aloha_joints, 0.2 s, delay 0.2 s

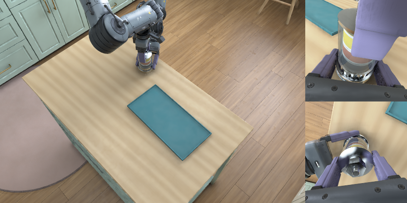R joints 58 40 -110 120 -65 -40 -25, 236 -166 102, 0 0 -100, 17 -98 0, 67. L joints 19 16 -93 72 5 10 -158, 237 -166 23, 16 -91 -37, -99 -17 0, 76. Torso joints 644. Base. Camera 658 -922 1036, -25 48 -84, 91 42 -3
[0.323, 0.272, -1.628, 1.259, 0.088, 0.167, -2.758, 0.81, 1.018, 0.699, -1.911, 2.092, -1.130, -0.701, -0.442, 0.71, 0.644, 0.000, 0.000, 0.000]

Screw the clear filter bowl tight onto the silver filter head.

[0.323, 0.275, -1.628, 1.264, 0.088, 0.164, -2.759, 0.60, 0.954, 0.718, -1.832, 2.092, -1.176, -0.734, 0.364, 0.50, 0.643, 0.000, 0.000, 0.000]
